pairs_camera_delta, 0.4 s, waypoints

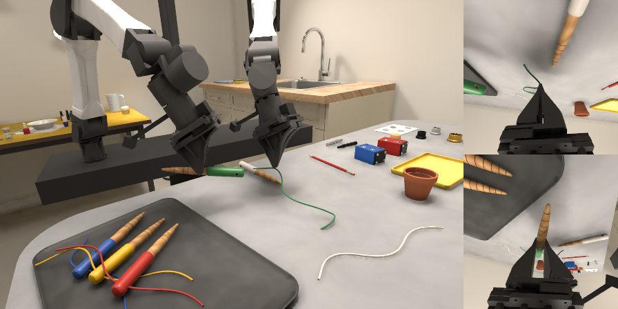R -70 30 563, 54 80 25, 8 -35 93, 15. L 100 20 624, 32 94 -8, 68 -17 71, 0. Camera 312, -6 -94 -34

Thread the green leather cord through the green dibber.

R: position x=+15 y=-3 z=+19 rotation rx=-0.4 ry=-14.9 rz=-7.4 grip=-10 | L: position x=+3 y=-10 z=+10 rotation rx=-1.9 ry=+12.2 rz=+5.3
